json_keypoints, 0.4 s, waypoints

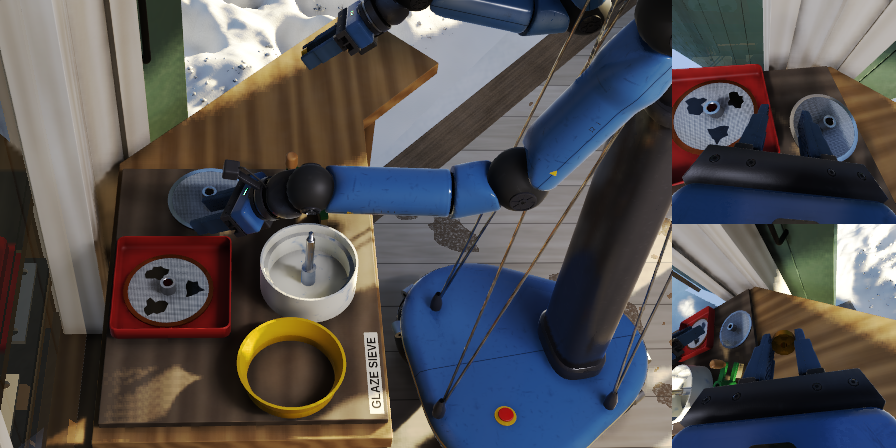R 456 -251 163, 78 -6 -62, -28 -93 -26, 31. L 691 27 91, 68 -41 -61, -51 -86 0, 42. Camera 831 1218 1507, -19 -61 -77, -97 23 6
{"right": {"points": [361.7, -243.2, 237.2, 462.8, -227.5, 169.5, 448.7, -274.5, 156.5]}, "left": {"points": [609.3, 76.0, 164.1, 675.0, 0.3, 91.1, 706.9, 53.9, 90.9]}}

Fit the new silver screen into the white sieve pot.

{"right": {"points": [361.3, -242.7, 237.6, 458.2, -241.2, 166.0, 452.6, -259.8, 160.9]}, "left": {"points": [575.4, 8.1, 146.2, 631.3, -77.2, 75.6, 670.3, -28.5, 75.3]}}
